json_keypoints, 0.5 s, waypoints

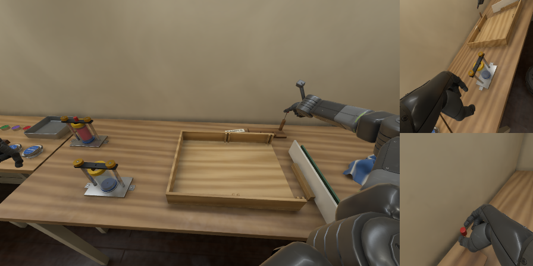R 483 -786 149, 71 -9 -70, -11 -99 1, 14, tips 15 26 124, 15 67 125, 6 44 74, -10 40 66, -21 39 59. L 536 308 237, 0 0 -100, -41 91 -1, 22, tips 15 -21 124, 15 -73 125, 6 -43 74, -10 -40 66, -22 -40 59. Base. Head -27 39. Camera 69 -41 576, 69 -35 -64, -46 -89 0
{"right": {"points": [397.1, -776.0, 232.5, 484.6, -769.2, 148.9, 480.7, -803.2, 149.1], "thumb": [14.8, 26.1, 124.4], "index": [15.3, 67.1, 125.5], "middle": [6.2, 43.6, 74.4], "ring": [-9.7, 40.3, 65.9], "little": [-21.3, 39.1, 59.5]}, "left": {"points": [535.7, 308.8, 356.7, 527.6, 327.3, 236.6, 544.5, 289.2, 236.8], "thumb": [15.2, -21.4, 124.4], "index": [15.4, -72.7, 125.2], "middle": [6.3, -43.5, 74.0], "ring": [-10.1, -40.3, 65.7], "little": [-21.7, -39.5, 59.1]}, "base": [0.0, 0.0, 0.000], "head": [-0.474, 0.687]}

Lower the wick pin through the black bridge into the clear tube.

{"right": {"points": [396.9, -775.9, 232.7, 483.6, -776.1, 149.2, 481.4, -796.1, 149.3], "thumb": [14.9, 35.5, 124.4], "index": [15.4, 56.2, 125.6], "middle": [6.2, 43.5, 74.5], "ring": [-9.8, 40.3, 66.3], "little": [-21.2, 39.1, 59.4]}, "left": {"points": [535.7, 308.8, 356.7, 527.5, 327.4, 236.6, 544.4, 289.2, 236.8], "thumb": [15.0, -21.5, 124.4], "index": [15.5, -72.7, 124.9], "middle": [6.3, -43.5, 73.3], "ring": [-10.2, -40.2, 65.8], "little": [-21.6, -39.6, 59.0]}, "head": [-0.471, 0.687]}
